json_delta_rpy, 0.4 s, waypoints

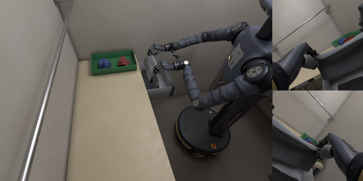R 663 -176 909, 68 27 -68, 63 27 73, 2, tips 15 36 125, 21 54 127, 5 52 125, -12 44 120, -27 49 109. L 585 4 908, 71 19 -68, -63 -27 -73, 2, tips 15 -35 125, 21 -52 126, 3 -52 126, -12 -45 121, -28 -49 110. Base. Camera 521 836 1636, 16 -63 -76, -97 -25 0

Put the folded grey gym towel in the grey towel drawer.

{"right": {"position": {"x": 20.1, "y": -10.9, "z": -0.5}, "rotation": {"roll": -0.4, "pitch": 0.7, "yaw": 2.7}, "grip": 0.00, "thumb": {"thumb_x": 4.6, "thumb_y": 37.9, "thumb_z": -19.6}, "index": {"index_x": -2.3, "index_y": -24.6, "index_z": -11.1}, "middle": {"middle_x": 0.2, "middle_y": -10.8, "middle_z": -5.9}, "ring": {"ring_x": 0.3, "ring_y": -1.5, "ring_z": -0.7}, "little": {"little_x": 0.1, "little_y": 0.0, "little_z": 0.0}}, "left": {"position": {"x": 10.8, "y": -13.0, "z": -1.2}, "rotation": {"roll": -0.3, "pitch": 1.3, "yaw": 2.7}, "grip": 0.00, "thumb": {"thumb_x": 5.1, "thumb_y": -39.4, "thumb_z": -19.7}, "index": {"index_x": -3.0, "index_y": 22.8, "index_z": -10.7}, "middle": {"middle_x": 1.8, "middle_y": 11.6, "middle_z": -6.0}, "ring": {"ring_x": 0.3, "ring_y": 1.7, "ring_z": -0.9}, "little": {"little_x": 0.1, "little_y": 0.0, "little_z": 0.0}}}
